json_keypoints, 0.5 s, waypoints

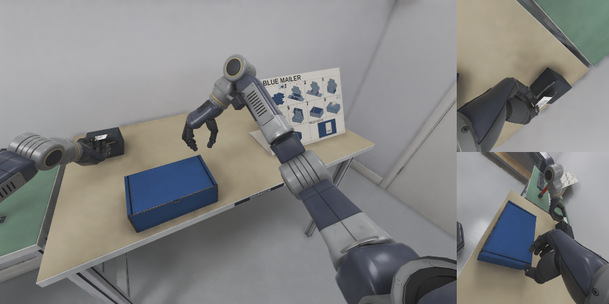R 594 -65 1013, 0 0 -100, 5 100 0, 29, tips 16 27 123, 21 70 125, 4 72 125, -12 73 122, -27 75 109. L 739 284 992, 99 -12 -1, 1 0 100, 0, tips 16 -42 123, 21 -53 123, 4 -52 120, -13 -62 122, -28 -64 109. Base. Camera 118 -20 1364, 75 -20 -62, -26 -97 0
{"right": {"points": [593.2, -65.0, 1133.3, 592.5, -89.7, 1013.3, 595.0, -40.4, 1013.3], "thumb": [15.7, 26.8, 123.1], "index": [20.8, 70.3, 125.4], "middle": [4.1, 72.0, 124.8], "ring": [-12.0, 72.7, 121.6], "little": [-27.3, 74.8, 109.0]}, "left": {"points": [619.9, 297.6, 992.9, 739.1, 283.6, 1002.2, 739.0, 283.6, 982.2], "thumb": [15.8, -41.6, 123.1], "index": [20.8, -53.1, 122.7], "middle": [4.3, -51.9, 120.3], "ring": [-12.9, -61.8, 121.9], "little": [-27.7, -63.7, 109.1]}, "base": [0.0, 0.0, 0.000]}

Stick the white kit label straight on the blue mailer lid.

{"right": {"points": [594.0, -65.2, 1133.3, 592.6, -93.2, 1013.4, 595.3, -37.5, 1013.3], "thumb": [15.3, 21.4, 124.6], "index": [20.7, 72.5, 125.0], "middle": [4.1, 71.4, 124.7], "ring": [-12.0, 72.6, 121.7], "little": [-27.3, 74.5, 109.0]}, "left": {"points": [539.2, 205.2, 1059.7, 658.9, 192.9, 1060.6, 657.4, 192.6, 1040.7], "thumb": [17.2, -50.8, 120.0], "index": [21.0, -49.0, 120.9], "middle": [4.7, -48.9, 118.9], "ring": [-12.9, -61.7, 122.0], "little": [-27.8, -63.6, 109.1]}, "base": [0.3, -0.1, -0.001]}
